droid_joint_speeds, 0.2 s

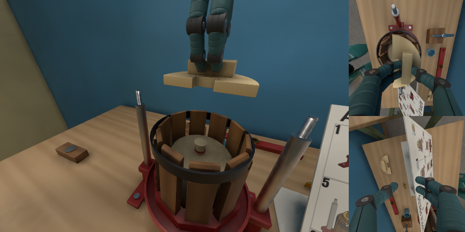R joints 88 124 -84 117 -73 81 44, 282 -515 316, 3 -2 -100, -84 55 -4, 36, tips 0 -27 145, 12 26 146, -12 26 146. L joints 103 27 -66 91 -85 96 57, 406 -58 331, 3 -2 -100, 87 -49 4, 13, tips 0 15 145, 12 -15 146, -12 -16 146. Torso joints 482. Base. Head 0 28. Camera 200 -1 345, 88 0 -47, 0 -100 0

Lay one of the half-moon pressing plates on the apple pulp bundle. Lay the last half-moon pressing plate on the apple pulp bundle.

[0.00, -0.01, 0.00, -0.02, 0.00, 0.00, 0.00, 0.71, 0.000, 0.000, 0.000, 0.000, 0.000, 0.000, 0.000, 0.000, 0.000, 0.00, -0.01, 0.00, -0.02, 0.00, 0.00, -0.01, 1.00, 0.000, 0.000, 0.000, 0.000, 0.000, 0.000, 0.000, 0.000, 0.000, 0.000, 0.003, -0.088, 0.20, 0.00, 0.00]
